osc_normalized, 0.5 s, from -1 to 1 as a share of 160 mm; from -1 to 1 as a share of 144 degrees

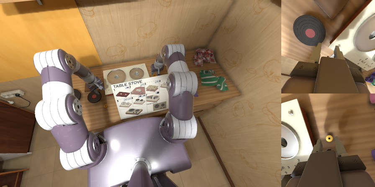R 584 -287 64, 25 0 -97, -2 -100 -1, 44. L 483 187 104, 1 -10 -99, 47 -88 10, 44. Base. Camera 7 -16 827, 46 -11 -88, -23 -97 0

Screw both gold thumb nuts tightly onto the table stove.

[-0.002, 0.002, -0.015, 0.000, 0.000, 0.000, 0.06, -0.261, -0.012, -0.087, 0.014, 0.030, 0.354, 0.06, 0.000, 0.000, 0.000]
